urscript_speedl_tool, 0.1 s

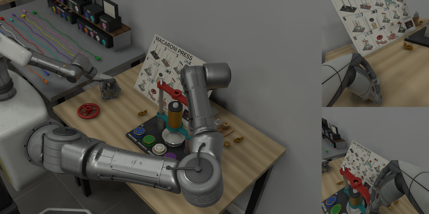R 131 776 935, -36 92 16, 41 0 91, 8, tips 17 33 122, 20 67 124, 7 49 67, -11 47 60. L -232 1107 1288, 17 92 -35, -90 0 -43, 8, tips 17 -34 121, 19 -69 122, 7 -48 68, -11 -47 60. Base. Camera 1869, 1 67 74, 100 -2 0

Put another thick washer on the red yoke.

speedl(in_tool([-0.014, 0.005, 0.030, 0.00, 0.00, 0.00]), a=5) # right
rq_move(255) # right
set_thumb([0.000, 0.000, 0.000]) # right
set_index([-0.007, -0.010, -0.004]) # right
set_middle([0.000, 0.000, 0.000]) # right
set_ring([0.000, 0.000, 0.000]) # right
speedl(in_tool([0.000, 0.000, 0.000, 0.00, 0.00, 0.00]), a=5) # left
rq_move(255) # left
set_thumb([0.000, 0.000, 0.000]) # left
set_index([0.000, 0.000, 0.000]) # left
set_middle([0.000, 0.000, 0.000]) # left
set_ring([0.000, 0.000, 0.000]) # left
set_base([0.000, 0.000, 0.00])
